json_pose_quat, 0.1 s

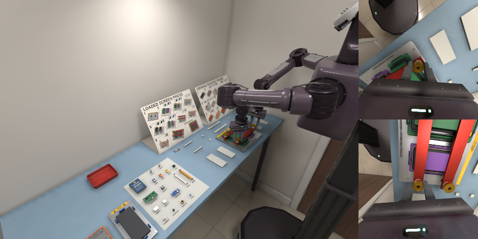R 409 -185 68, 0 0 -100, 98 19 0, 27. L 409 37 68, 0 0 -100, 62 78 0, 29. Base. Camera 3 959 774, 60 -61 -51, -72 -70 -1
{"right": {"position": [0.409, -0.185, 0.068], "rotation": [0.000, 0.637, 0.771, 0.000], "gripper": 0.027}, "left": {"position": [0.409, 0.037, 0.068], "rotation": [0.001, 0.331, 0.944, 0.000], "gripper": 0.029}, "base": [0.000, 0.000, 0.000]}

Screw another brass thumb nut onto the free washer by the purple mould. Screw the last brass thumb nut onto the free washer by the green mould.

{"right": {"position": [0.409, -0.185, 0.067], "rotation": [0.000, 0.797, 0.604, 0.000], "gripper": 0.021}, "left": {"position": [0.410, 0.037, 0.067], "rotation": [0.000, 0.538, 0.843, -0.001], "gripper": 0.020}}
